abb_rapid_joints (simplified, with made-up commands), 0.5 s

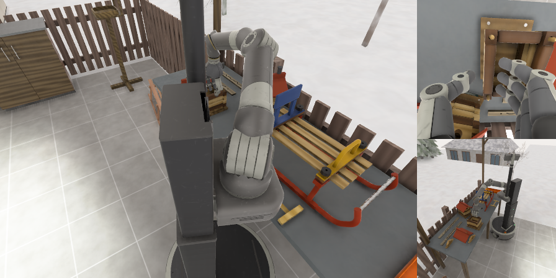R joints -68 66 47 61 -69 80 -26, 56 725 169, -1 4 -100, -41 91 4, 42, tips 0 -34 176, 30 31 178, 0 32 178, -30 31 178. Torso joints 792. Base. Camera -82 -394 867, 7 72 -69, 99 -11 -2
MoveAbsJ [-68.1,65.8,47.5,60.5,-69.0,80.4,-26.0], v10, fine, tool0;
g_MoveTo 42.0;
Set_thumb [0.0,-33.7,176.1];
Set_index [30.3,31.1,178.3];
Set_middle [0.0,31.6,178.2];
Set_ring [-30.3,31.4,178.1];
Set_torso [791.7];
Set_base [0.0,0.0,0.0];

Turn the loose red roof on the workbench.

MoveAbsJ [-56.5,53.6,51.8,88.5,-66.1,69.6,-13.0], v300, fine, tool0;
g_MoveTo 42.6;
Set_thumb [0.0,-34.1,176.0];
Set_index [30.3,31.3,178.3];
Set_middle [0.0,31.8,178.1];
Set_ring [-30.3,31.6,178.1];
Set_base [-0.1,0.0,0.0];
